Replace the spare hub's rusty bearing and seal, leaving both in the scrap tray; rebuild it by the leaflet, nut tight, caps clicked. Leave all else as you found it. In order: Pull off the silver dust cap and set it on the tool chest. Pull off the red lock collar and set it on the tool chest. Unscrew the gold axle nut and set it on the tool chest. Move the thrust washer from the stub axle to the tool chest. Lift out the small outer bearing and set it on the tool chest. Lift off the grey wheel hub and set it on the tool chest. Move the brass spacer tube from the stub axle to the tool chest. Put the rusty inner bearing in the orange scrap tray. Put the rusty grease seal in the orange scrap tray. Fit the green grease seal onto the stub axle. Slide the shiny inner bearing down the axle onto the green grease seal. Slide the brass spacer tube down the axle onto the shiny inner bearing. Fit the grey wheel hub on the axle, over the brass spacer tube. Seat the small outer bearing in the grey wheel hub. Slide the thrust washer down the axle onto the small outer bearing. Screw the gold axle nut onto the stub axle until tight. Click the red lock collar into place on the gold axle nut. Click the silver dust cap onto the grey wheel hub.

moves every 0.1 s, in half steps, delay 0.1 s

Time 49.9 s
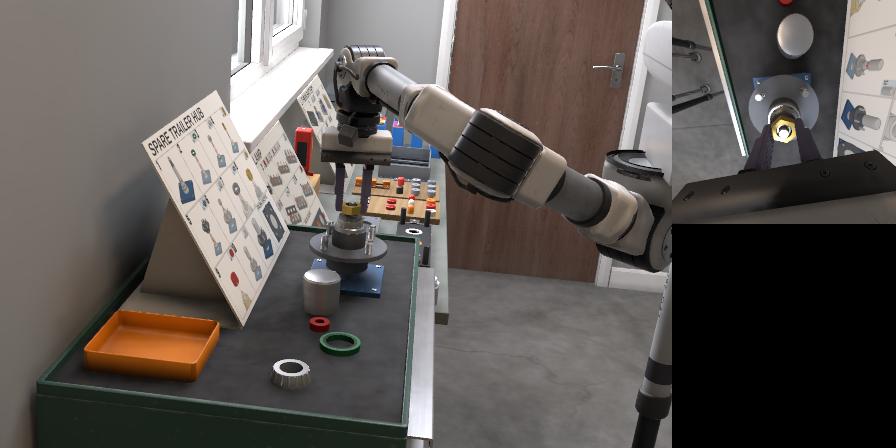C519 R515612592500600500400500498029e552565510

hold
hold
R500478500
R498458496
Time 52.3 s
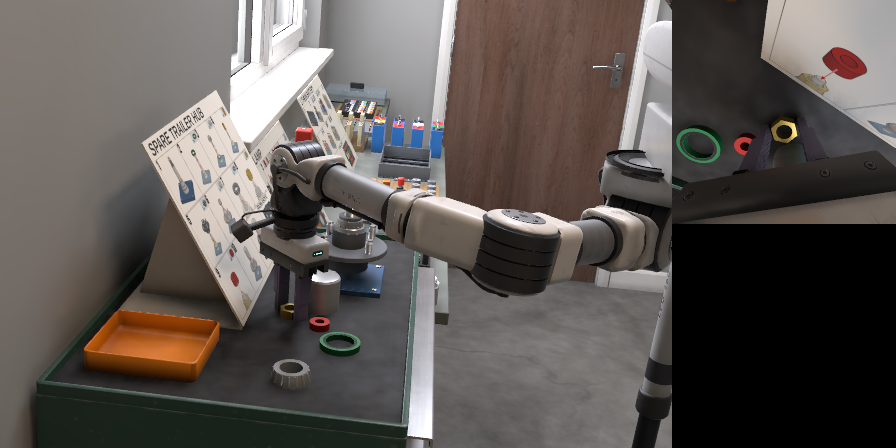C519 R493643554500600500438500578045e559590492

hold
hold
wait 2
R500474502500502500500
R502446504500508500505
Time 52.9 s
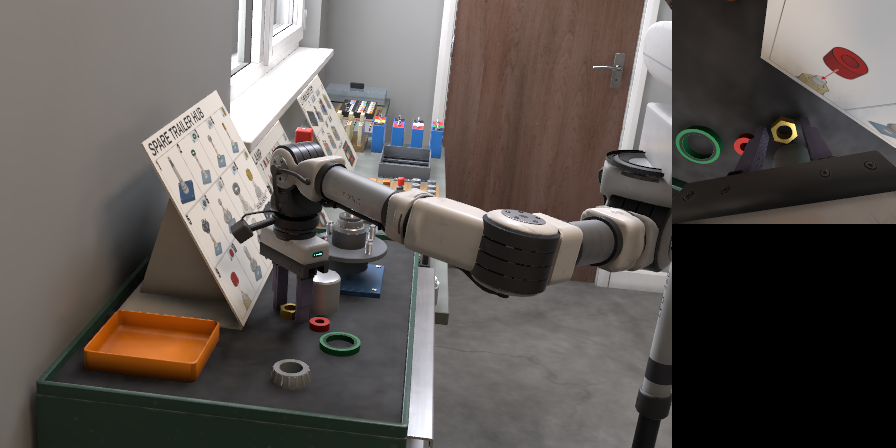C519 R493643554500600500438500578045e559589492

R510418517500520500500
R520406534500530500500
R527410549500538500500
R532422555500540500500
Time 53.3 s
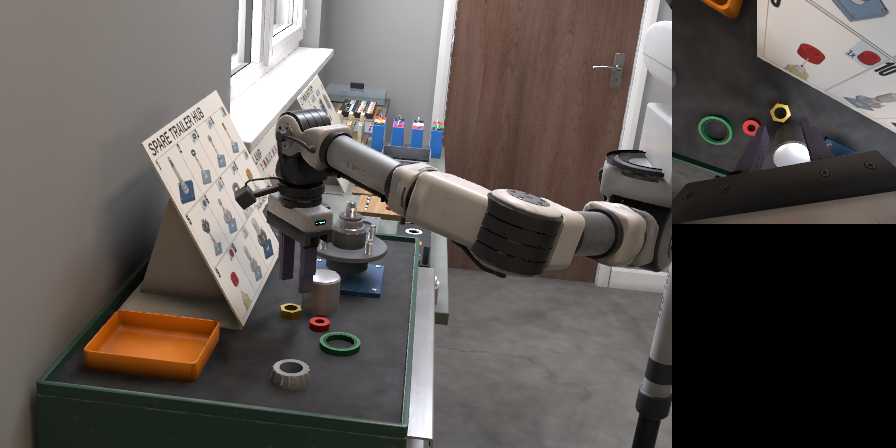C519 R496626559500600500450500587049e558580495

R534436559500542500500
R535442563500542500500
R537450566500542500500
R540454570500542500500e474488537
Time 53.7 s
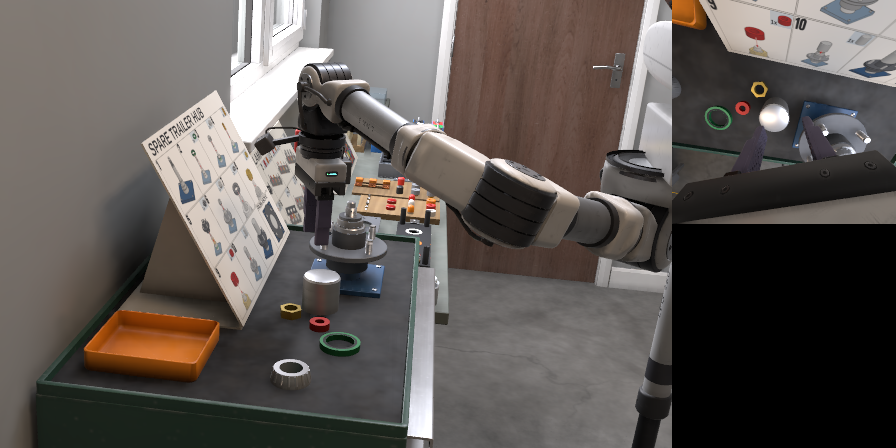C519 R502615569500600500474500597050e556576499

R545458578500540498500e472486541
R547466583500538498500
R542484574500530500500
R532504557500520500500
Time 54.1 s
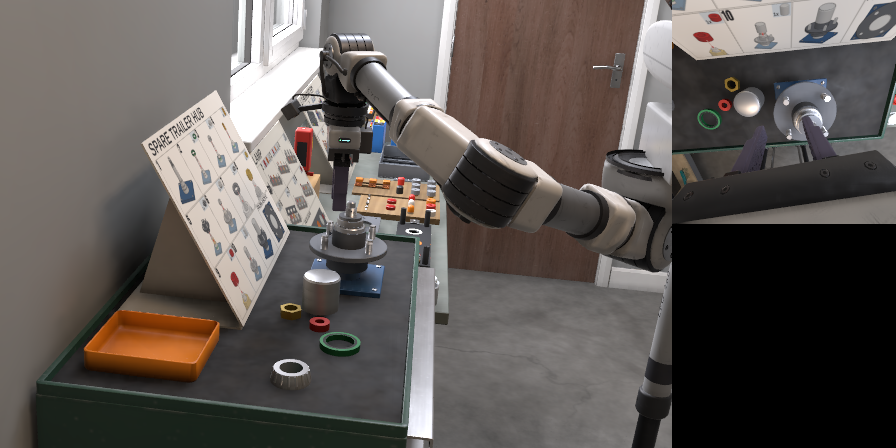C519 R512606586500600500505500600050e550572509

R517526530502510500500
R507540511
R500544500
R500534498
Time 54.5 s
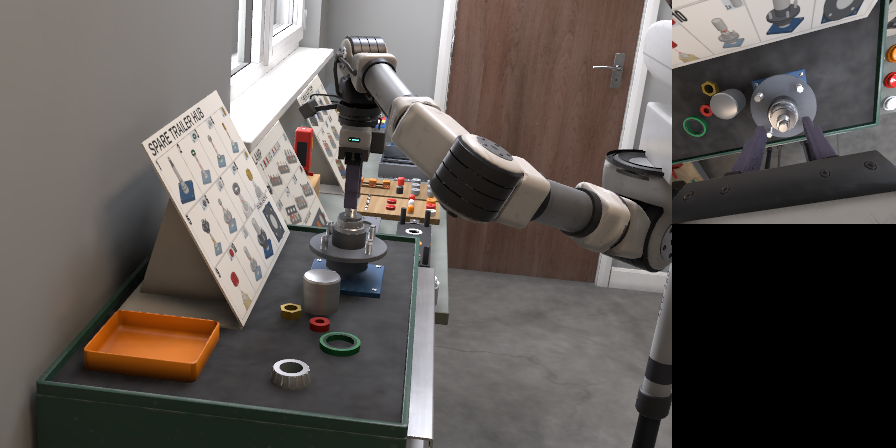C519 R515611592500600500512500599050e548575510

R500520500
R500510500
hold
R500502500500500500460
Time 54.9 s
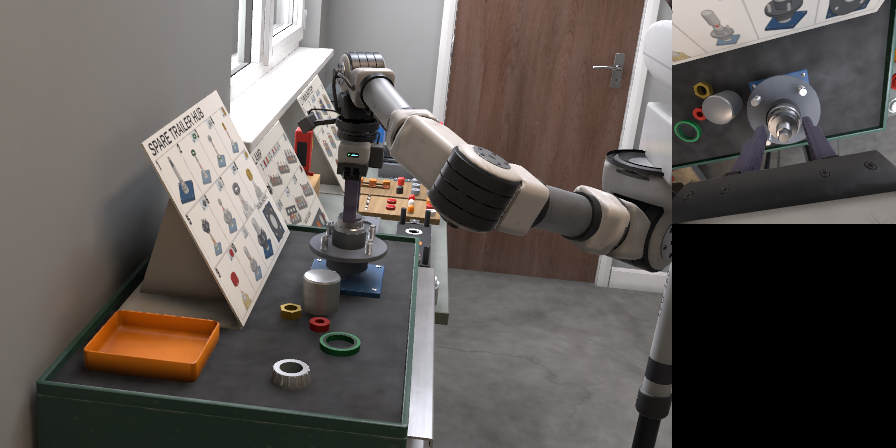C519 R515615592500600501512499599050e548576509

R498500500500500500460
R500500500500500500460
R500500500
hold
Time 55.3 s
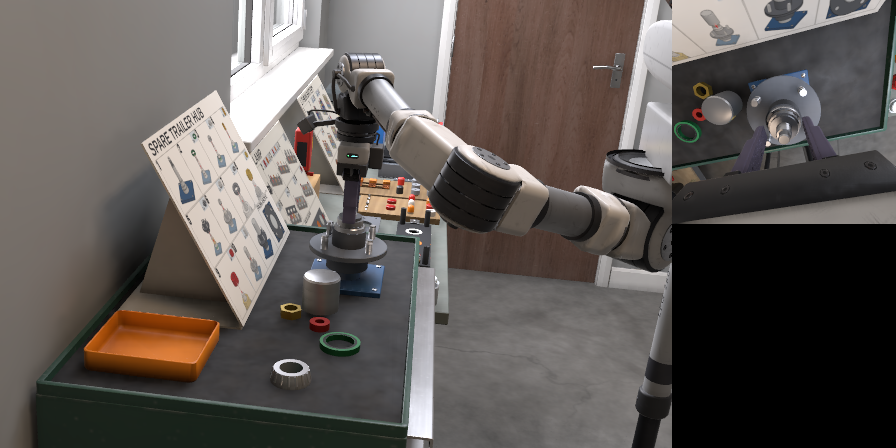C519 R515615592500600501512499599044e548576509

R500500500500500500462
hold
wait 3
R500488500
R500474500
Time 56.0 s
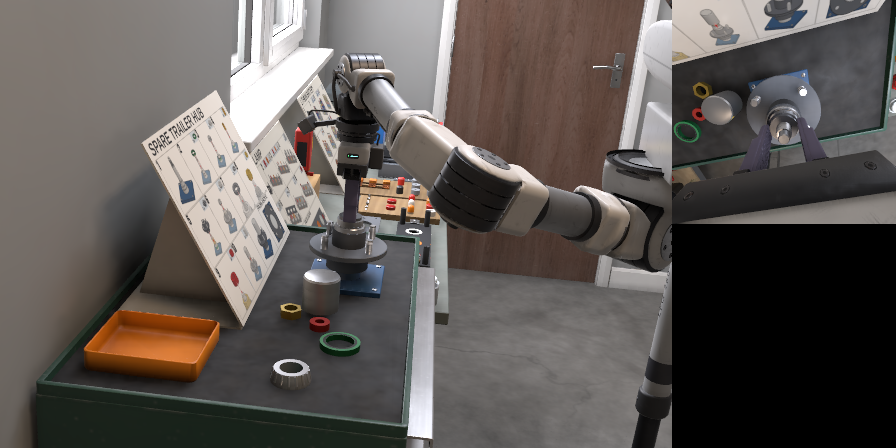C519 R515614592500600501512499599036e548576509

R500458500
R502450502
R510456515
R522472532
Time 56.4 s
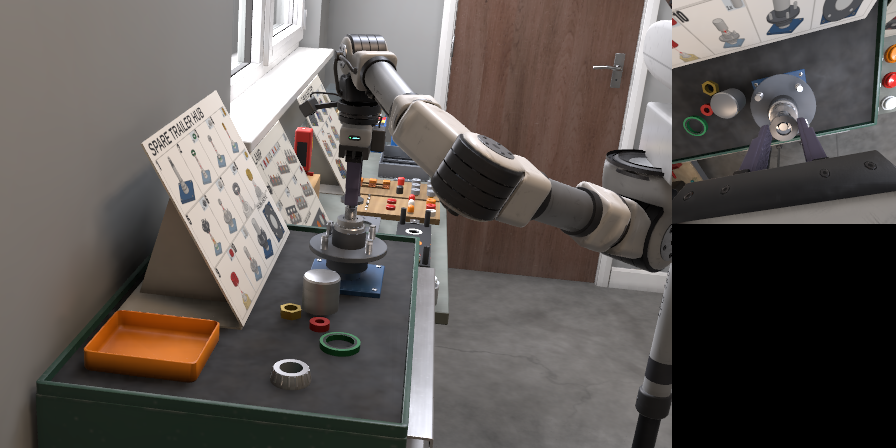C519 R515606593500600501512499599036e548571511

R538504554
R550536571
R554562575e472516541
R550576571e470526541
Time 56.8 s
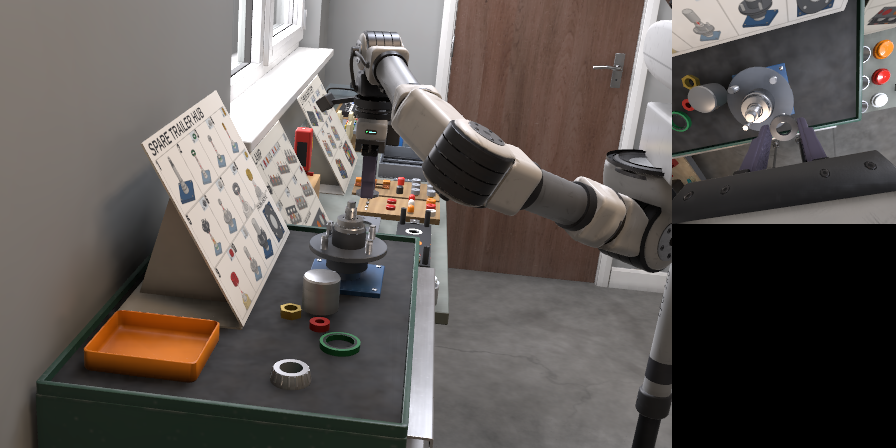C519 R524611605500600500512500599036e545571518

R545586564500500500500e470532539
R540590556
R533596547
R526598535
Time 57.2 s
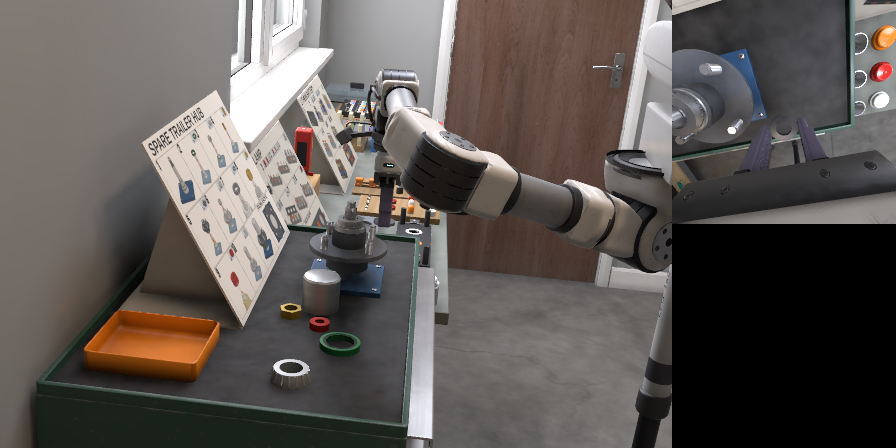C519 R533629617500600500512500599036e539577526

R516584522
R507562509500500500514
R502536504
R502518500
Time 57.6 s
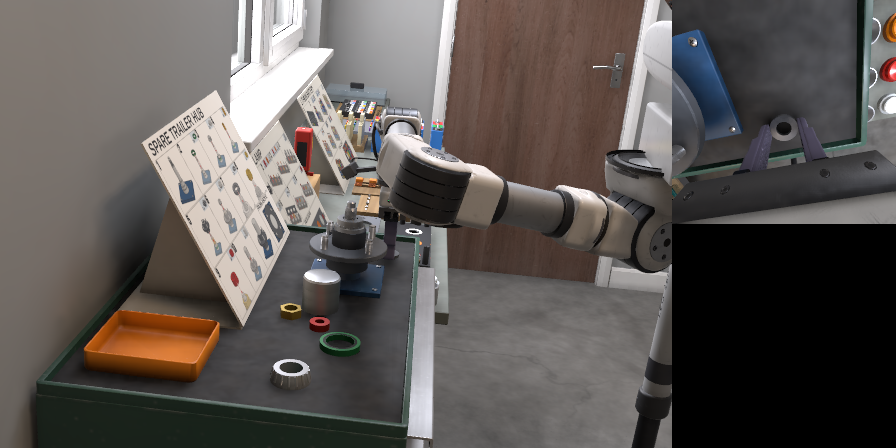C519 R535643620500600500512500599036e537582529

R500504500
hold
hold
hold
hold
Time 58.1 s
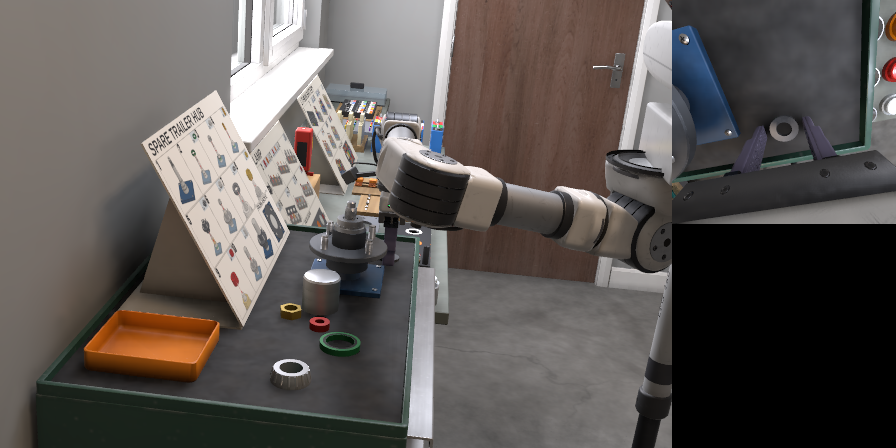C519 R535643620500600500512500599050e537583529

hold
R500476498
R498450496500500500504
R488420485
R481404474
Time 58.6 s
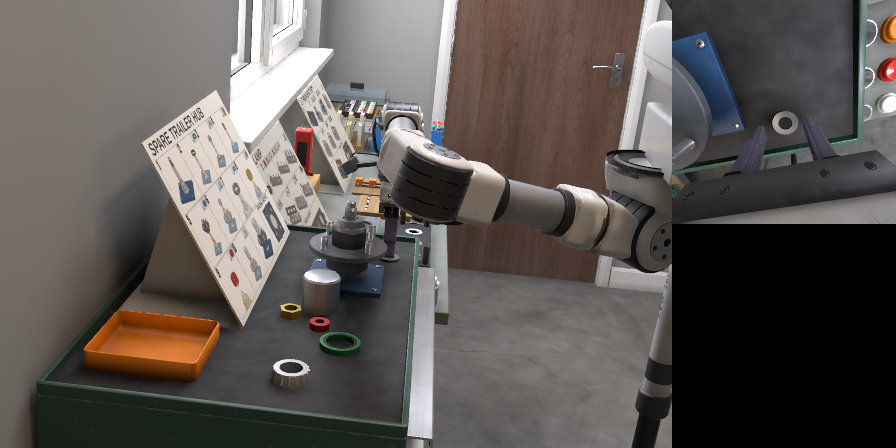C519 R534634619500600500512500599054e538578528

R471398459e523466467
R464402448
R457412438
R453420433500500500500
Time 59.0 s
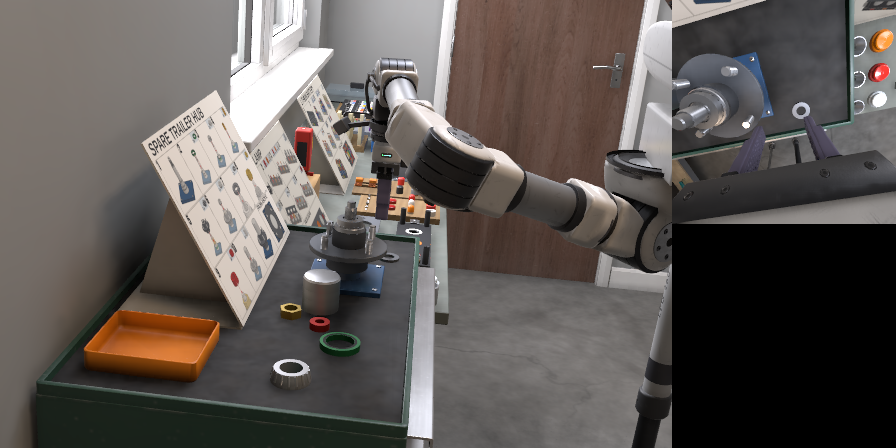C519 R528617610500600500512500599054e542573523

R448434427
R448448425
R455480436
R467512453
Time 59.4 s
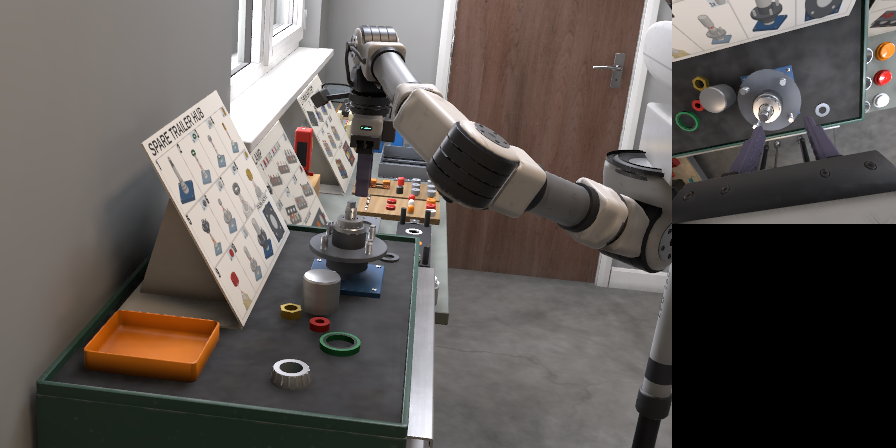C519 R517604595500600500512500599054e548570513

R481544476
R493558493
R500556500
R500542500500500500460
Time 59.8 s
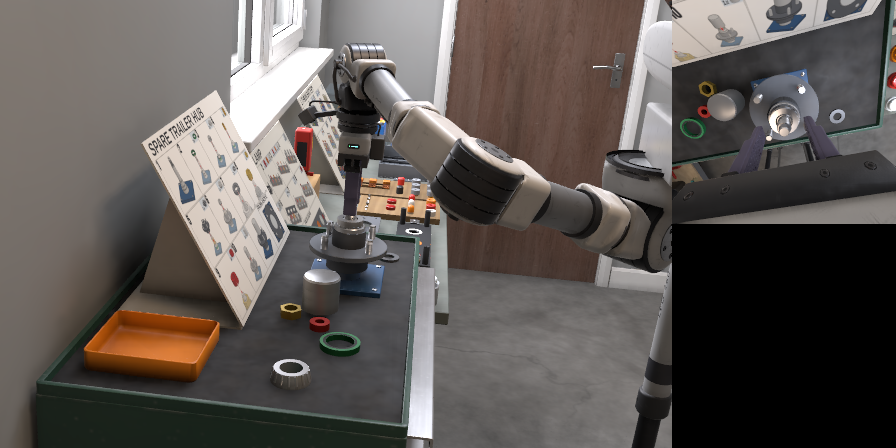C519 R515614592500600500512500599054e548575509

R500526500500500500460
R500514500500500500460
R502506500500500500460
R502504500500500500490
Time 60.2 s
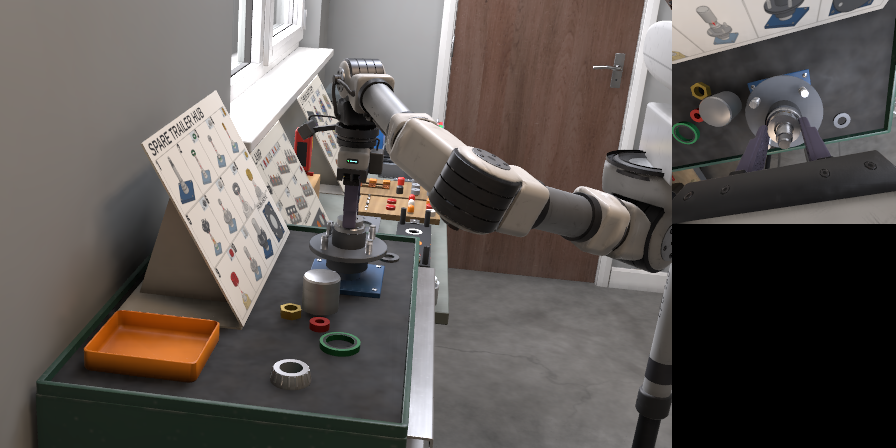C519 R515617591500600500512500599042e548576509

R500504500500500500490
R500504500500500500490
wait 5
R500482500e498498504
R500458500
R502434500
